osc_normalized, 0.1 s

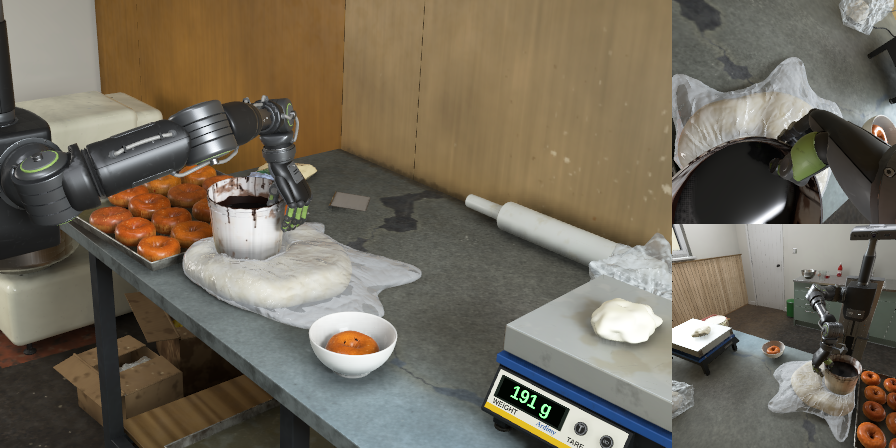R 585 -43 130, -22 42 -88, 46 -75 -47, 28, tips 16 29 113, 25 72 114, 7 73 114, -11 73 111, -28 73 99. Camera -431 -1456 859, 58 71 -39, 78 -62 3

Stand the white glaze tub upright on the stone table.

[-0.004, 0.003, -0.006, 0.000, 0.000, 0.000, 0.58, -0.006, -0.063, 0.025, 0.006, 0.005, 0.006, 0.000, -0.007, 0.012, 0.000, 0.000, 0.000, 0.000, 0.018, -0.006]
